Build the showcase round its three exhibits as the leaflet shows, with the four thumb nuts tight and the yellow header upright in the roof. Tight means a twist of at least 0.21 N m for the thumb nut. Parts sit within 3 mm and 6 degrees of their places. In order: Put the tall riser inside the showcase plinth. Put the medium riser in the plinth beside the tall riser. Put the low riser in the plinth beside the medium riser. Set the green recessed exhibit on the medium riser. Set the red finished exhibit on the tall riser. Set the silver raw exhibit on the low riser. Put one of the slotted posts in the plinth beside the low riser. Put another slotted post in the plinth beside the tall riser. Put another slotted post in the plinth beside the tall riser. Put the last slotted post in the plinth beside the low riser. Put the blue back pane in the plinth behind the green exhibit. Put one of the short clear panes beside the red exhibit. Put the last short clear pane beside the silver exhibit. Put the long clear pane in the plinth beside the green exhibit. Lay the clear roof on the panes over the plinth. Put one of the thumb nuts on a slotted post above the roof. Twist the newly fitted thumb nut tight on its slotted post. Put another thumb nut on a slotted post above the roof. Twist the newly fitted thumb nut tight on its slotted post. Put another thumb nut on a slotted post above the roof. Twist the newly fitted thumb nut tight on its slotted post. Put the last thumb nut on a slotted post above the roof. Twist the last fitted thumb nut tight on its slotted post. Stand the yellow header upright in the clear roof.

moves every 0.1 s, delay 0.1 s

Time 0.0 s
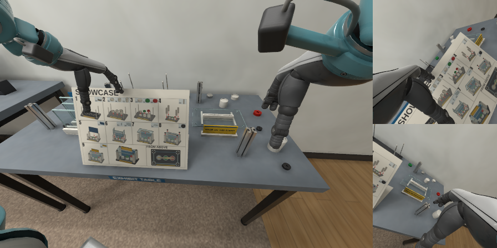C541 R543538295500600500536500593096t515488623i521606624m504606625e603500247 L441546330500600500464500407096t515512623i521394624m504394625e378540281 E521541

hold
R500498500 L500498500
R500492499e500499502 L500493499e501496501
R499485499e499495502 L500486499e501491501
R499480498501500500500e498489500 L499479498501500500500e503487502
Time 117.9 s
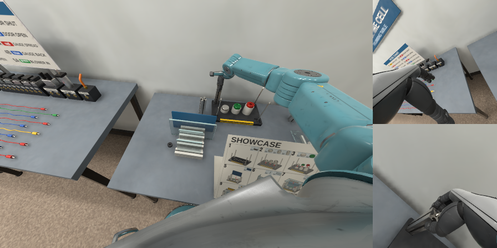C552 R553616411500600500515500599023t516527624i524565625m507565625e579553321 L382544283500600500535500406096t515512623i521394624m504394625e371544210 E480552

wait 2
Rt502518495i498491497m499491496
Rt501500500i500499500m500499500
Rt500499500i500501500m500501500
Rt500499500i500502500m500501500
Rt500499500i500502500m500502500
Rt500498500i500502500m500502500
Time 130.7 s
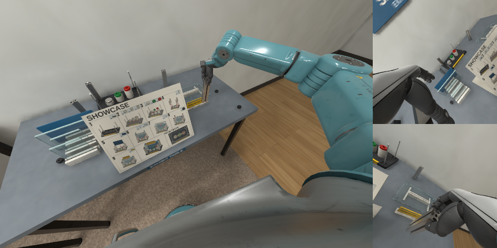C552 R527589388500600501478499598023t515527624i525565626m507566625e591543318 L382544283500600500534500406096t515512623i521394624m504394625e371544210 E480552

R500499500 B501500501
B505498507
B513494520
B523489534
Rt505535486i496481493 B532486547
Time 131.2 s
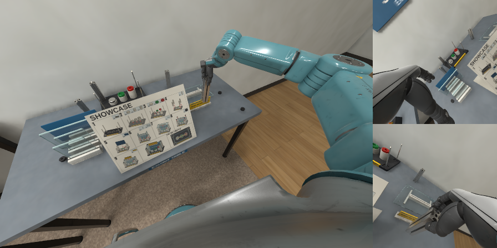C552 R527589388500600501478499598023t515527624i525565626m507566625e592543317 L382544283500600500535500406096t515512623i521394624m504394625e370544211 E480552

B539484558
B545482566
B548480571
B549480573
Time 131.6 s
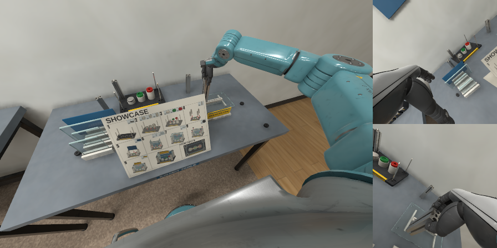C552 R527589388500600501478499598023t515527624i524565626m506565625e593543313 L382544283500600500535500406096t515512623i521394624m504394625e370544211 E480552

B549480572
B546481568
B541483561
B535486552
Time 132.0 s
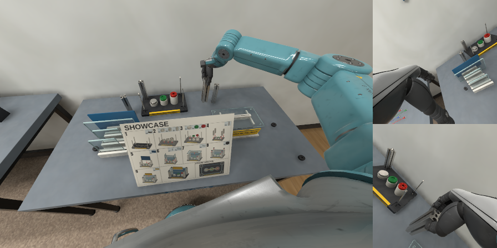C552 R527589388500600500478500598023t515527624i524565626m506565625e593543314 L382544283500600500535500406096t515512623i521394624m504394625e370544210 E480552

B527488541
B518492528
B508496513
hold
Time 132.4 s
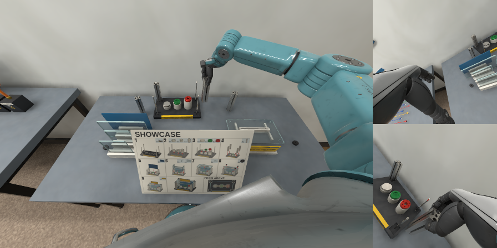C552 R527589388500600500478500598023t515527624i524565626m506565625e591543317 L382544283500600500534500406096t515512623i521394624m504394625e371544209 E480552

hold
hold
hold
hold
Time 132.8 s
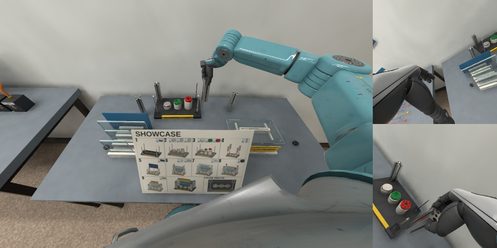C552 R527589388500600501478499598023t515527624i524565626m506565625e591543318 L382544283500600500535500406096t515512623i521394624m504394625e371544210 E480552

hold
R500489499
R499478500
R496468499
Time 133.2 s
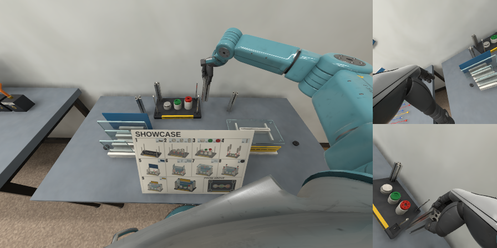C552 R527587388500600501478499598023t515527624i524565626m506565625e591542318 L382544283500600500535500406096t515512623i521394624m504394625e371544210 E480552

R493465498500502500500
R489467496500508500500
R486474495500514500500
R485483495500514500500
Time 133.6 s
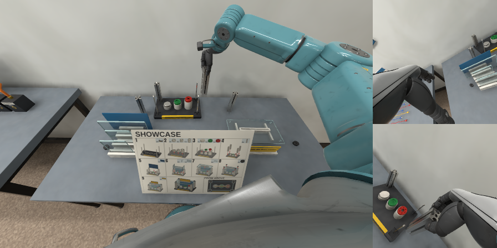C552 R524573387500600501485499599023t515527624i524565626m506565625e588537320 L382544283500600500535500406096t515512623i521394624m504394625e371544210 E480552

R487493496500511500500
R491505498500506500500
R494513499
R498512499
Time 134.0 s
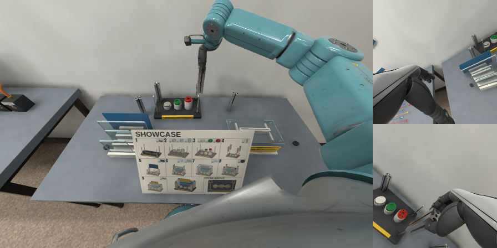C552 R519572385500600501499499600023t515527624i524565626m506565625e582536322 L382544283500600500535500406096t515512623i521394624m504394625e371544210 E480552

hold
hold
hold
hold
hold
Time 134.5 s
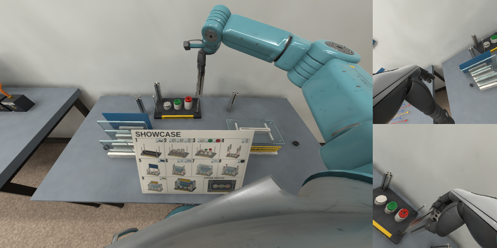C552 R519575385500600501499499600023t515527624i524565626m506565625e582537322 L382544283500600500534500406096t515512623i521394624m504394625e371544210 E480552

hold
hold
R500499499
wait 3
R500502500e500497500
R500504500500501500500
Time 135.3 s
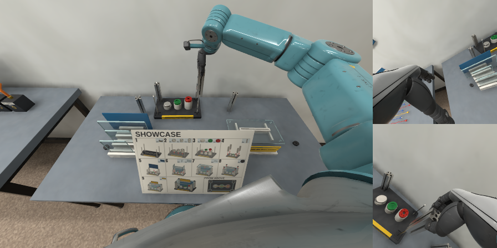C552 R519575385500600501498499600023t515527624i524565626m506565625e582537322 L382544283500600500535500406096t515512623i521394624m504394625e371544210 E480552

R500504500
R499504500
R499505500
R500505500
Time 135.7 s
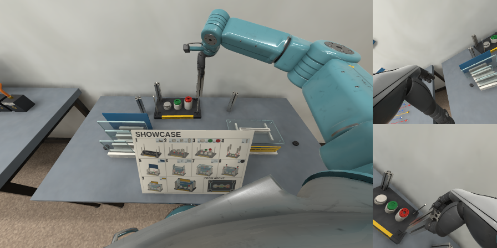C552 R519577385500600501499499600023t515527624i524565626m506565625e582537322 L382544283500600500535500406096t515512623i521394624m504394625e371544210 E480552

hold
hold
R500500500
hold
hold
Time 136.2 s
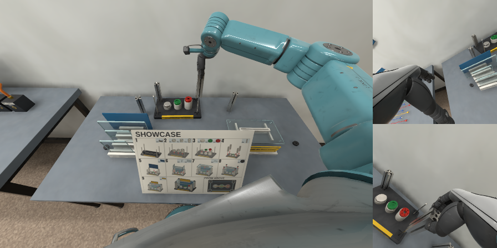C552 R519578385500600501499499600023t515527624i524565626m506565625e582538322 L382544283500600500535500406096t515512623i521394624m504394625e371544210 E480552

hold
R500506499
R500515499
R500524500
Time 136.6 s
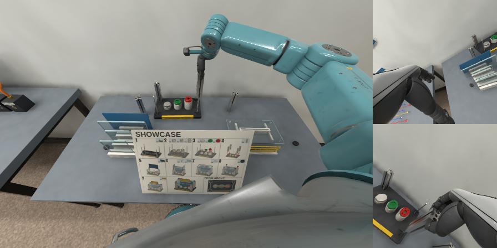C552 R519580385500600501499499600023t515527624i524565626m506565625e582538322 L382544283500600500535500406096t515512623i521394624m504394625e371544210 E480552

R500529500
R500532500
R500534500
R500535500e499513499
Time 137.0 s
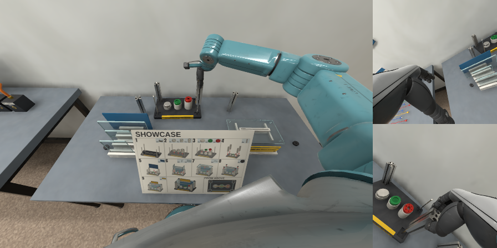C552 R519593385500600501499499600023t515527624i524565626m506565625e582544322 L382544283500600500535500406096t515512623i521394624m504394625e371544210 E480552

R500535500e499512499
R500533500e498513499
R500530499e498513498
R500523500e498510498
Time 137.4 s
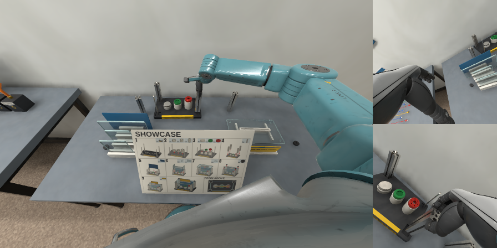C552 R519607385500600501499499600023t515527624i524565626m506565625e581549321 L382544283500600500534500406096t515512623i521394624m504394625e371544210 E480552

R500517500
R501512500
R500507500
R500505500
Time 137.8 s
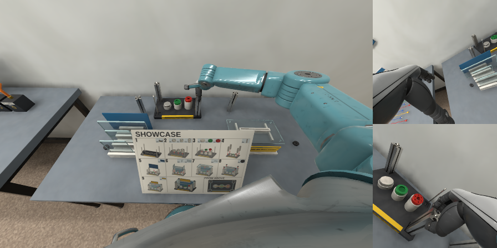C552 R519614385500600501499499600023t515527624i524565626m506565625e580553321 L382544283500600500535500406096t515512623i521394624m504394625e371544210 E480552

R500505499
hold
R500501500
hold
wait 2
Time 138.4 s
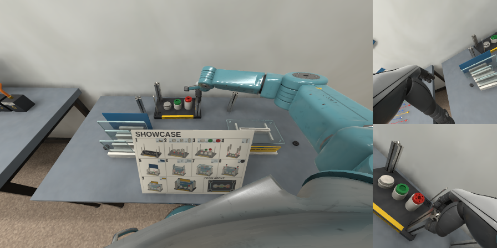C552 R519616385500600501499499600023t515527624i524565626m506565625e580554321 L382544283500600500535500406096t515512623i521394624m504394625e371544210 E480552

R500501500t502518495i499490497m499492497
Rt500499500i500499500m500499500
Ri500501500m500501500
Rt500499500i500502500m500502500
Rt500499500i500502500m500502500
Rt500498500i500503500m500502500
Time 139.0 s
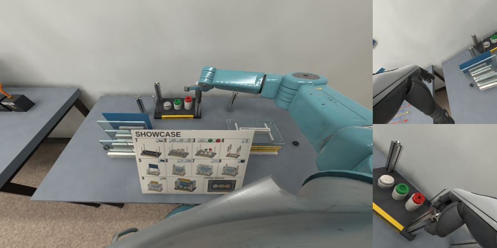C552 R519616385500600501499499600028t515525625i524567626m506568626e580554321 L382544283500600500535500406096t515512623i521394624m504394625e371544210 E480552

Rt500493500i499508500m500508500
Rt500490500i500511500m500511500
Rt500492500i500508500m500508500
Rt500496500
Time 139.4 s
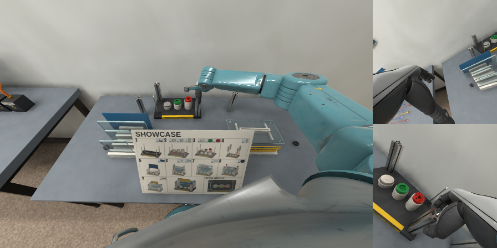C552 R519616385500600501499499600044t515517625i524577626m506577626e580554321 L382544283500600500535500406096t515512623i521394624m504394625e371544210 E480552

hold
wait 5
R500493500
R500482500
R506471501
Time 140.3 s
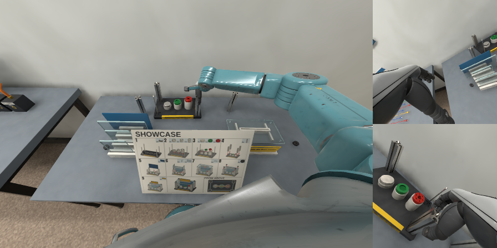C552 R519615385500600501499499600048t515515625i524578626m506578626e580554321 L382544283500600500535500406096t515512623i521394624m504394625e371544210 E480552

R516466503500501500500
R530472507500503500500
R544488510499506500500e526488491
R553500511499508500500
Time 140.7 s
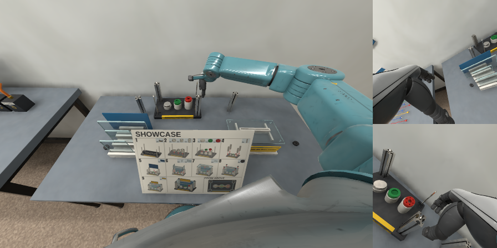C552 R528602387500600501502499600048t515515625i524578626m506578626e589548319 L382544283500600500534500406096t515512623i521394624m504394625e371544210 E480552

R556504512500508500500
R556505512500507500500
R556505512500507500500
R554505512500507500500
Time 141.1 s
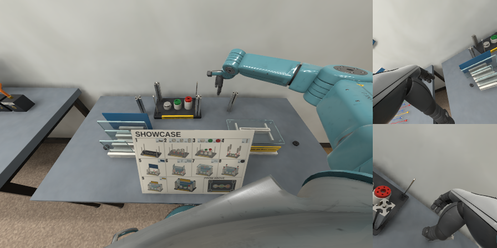C552 R548604391500600501512499599048t515515625i524578626m506578626e597547315 L382544283500600500534500406096t515512623i521394624m504394625e371544210 E480552

R550504512500506500500
R543504509500505499500
R534503507500504499500e507496496
R521502505500503500500
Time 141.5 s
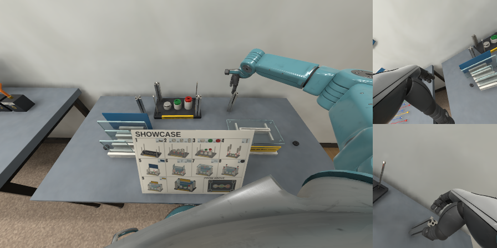C552 R570606396500600500521500598048t515515625i524578626m506578626e604547310 L382544283500600500535500406096t515512623i521394624m504394625e371544210 E480552

R509500503
hold
R500500500
hold
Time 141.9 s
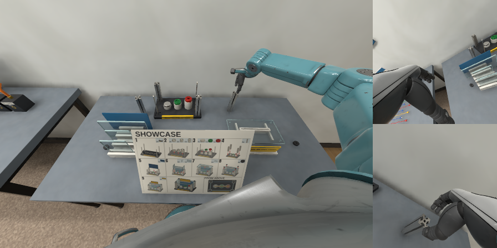C552 R574606397500600500523500597048t515515625i524578626m506578626e604546310 L382544283500600500535500406096t515512623i521394624m504394625e371544210 E480552

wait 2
R500509500
R500518500500501500500
R500525500
R500525501
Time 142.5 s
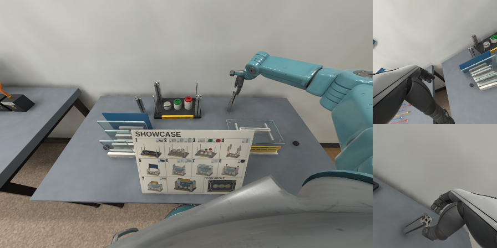C552 R574609397500600500524500597048t515515625i524578626m506578626e604548310 L382544283500600500534500406096t515512623i521394624m504394625e371544210 E480552

R499522500
R500516500
R500509500
hold
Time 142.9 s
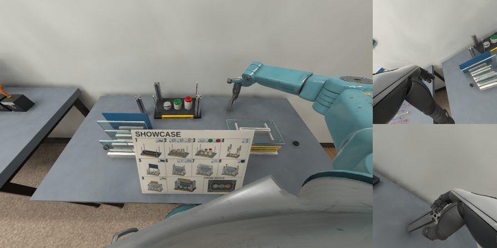C552 R574618397500600500524500597048t515515625i524578626m506578626e602551311 L382544283500600500535500406096t515512623i521394624m504394625e371544210 E480552

hold
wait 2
Rt500507500i500494500m500494500
hold
Ri500493500m500494500
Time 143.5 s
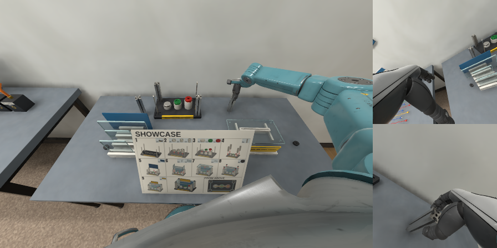C552 R574619398500600500524500597039t515519625i524574626m506574626e601552311 L382544283500600500535500406096t515512623i521394624m504394625e371544210 E480552

Rt500505500i500492500m500494500
Rt500504500i500492500m500494500
Rt500505500i500492500m500494500
Rt500505500i500492500m500494500
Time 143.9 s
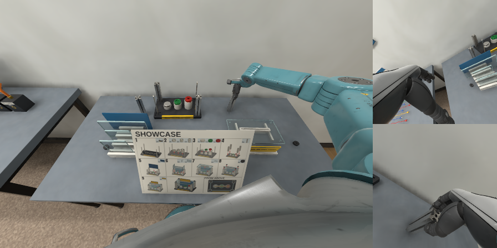C552 R574619398500600500524500597028t515524625i524566626m506567626e601552311 L382544283500600500535500406096t515512623i521394624m504394625e371544210 E480552

Rt500500499i500498499m500494500
Rt501508498i499494498m500497498
Rt502523494i498488496m500492496
Rt504536487i497483494m499487493
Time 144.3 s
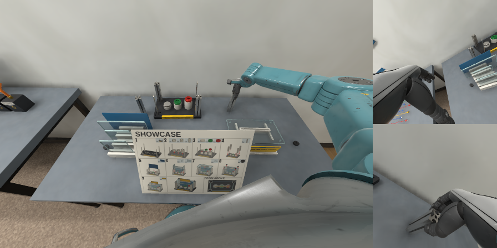C552 R574619398500600500524500597026t515523624i524564626m506564625e601552311 L382544283500600500535500406096t515512623i521394624m504394625e371544210 E480552

Rt504538485i497481493m499484493
Ri497480492m499483492
Ri497479492
hold
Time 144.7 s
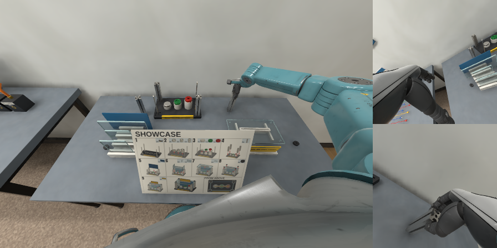C552 R574619398500600500524500597023t515526624i525563626m507565625e601552311 L382544283500600500535500406096t515512623i521394624m504394625e371544210 E480552

hold
R500490500
R501479499
R506468496
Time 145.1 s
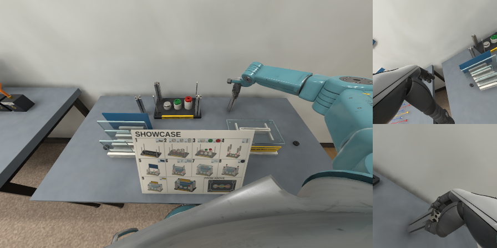C552 R574617397500600500524500597023t514526624i526563626m507565625e602551311 L382544283500600500535500406096t515512623i521394624m504394625e371544210 E480552

R511463491500502500500
R518461486500504500500
R523462482499505500500t507537485
R524466482499506500500
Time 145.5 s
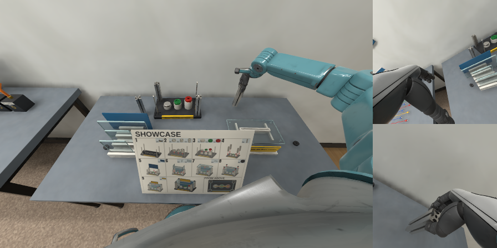C552 R580602393500600501528499596023t514526624i526563626m507565625e608546307 L382544283500600500534500406096t515512623i521394624m504394625e371544210 E480552

R521470484499505500500
R516477487499504501500
R512483490
R507490495500501500500
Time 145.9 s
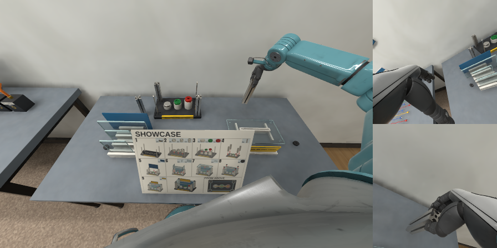C552 R589590386499600499534501594023t515526625i526563626m507564625e616541299 L382544283500600500535500406096t515512623i521394624m504394625e371544210 E480552

hold
R500499500
hold
hold
B500501504
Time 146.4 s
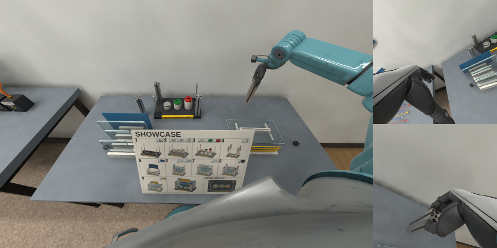C552 R589589386499600500534500594023t515526625i526563626m507564625e617541298 L382544283500600500535500406096t515512623i521394624m504394625e371544210 E480552

B502503516
B504505533
B506508549
Rt507537484 B507510559
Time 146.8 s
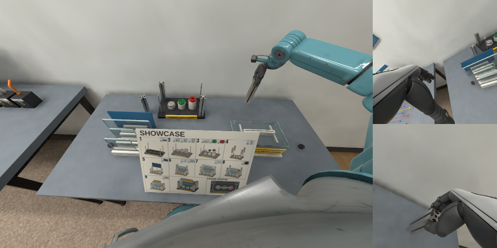C552 R589589386499600500534500594023t515526625i526563626m507564625e616541299 L382544283500600500535500406096t515512623i521394624m504394625e370544210 E480552

B507510564
B507510564
B507509558
B506508547
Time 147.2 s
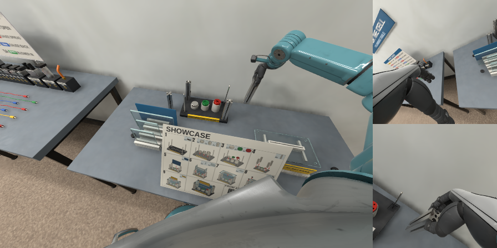C552 R589589386499600500534501594023t516526624i526563626m507564625e617541299 L382544283500600500535500406096t515512623i521394624m504394625e371544210 E480552

B504505533
B502502516
hold
hold
